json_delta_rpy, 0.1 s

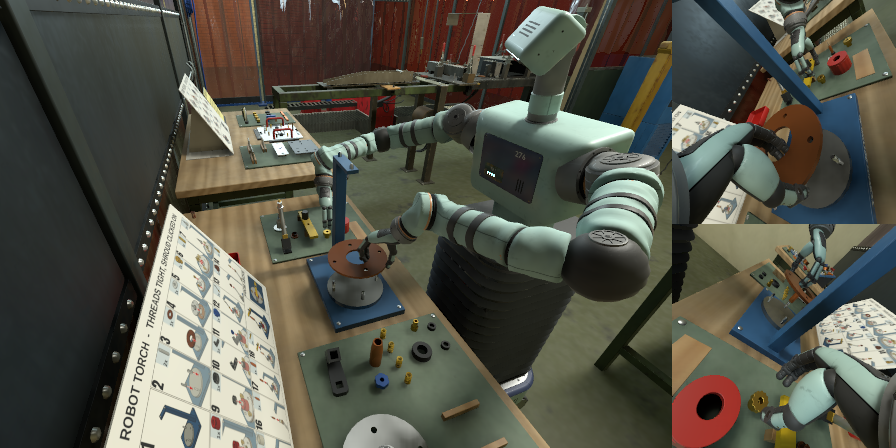R 518 -263 66, 0 0 -100, 33 94 0, 37, tips 13 14 104, 20 64 105, 5 64 105. L 484 40 125, 2 0 -100, -72 70 -1, 40, tips 12 -13 104, 20 -66 105, 5 -66 105. Base. Camera 781 569 624, -28 -79 -55, -95 32 1

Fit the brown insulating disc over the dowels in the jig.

{"left": {"position": {"x": -0.1, "y": 0.3, "z": -9.6}, "rotation": {"roll": 0.1, "pitch": -0.6, "yaw": 0.0}, "grip": 0.31}}
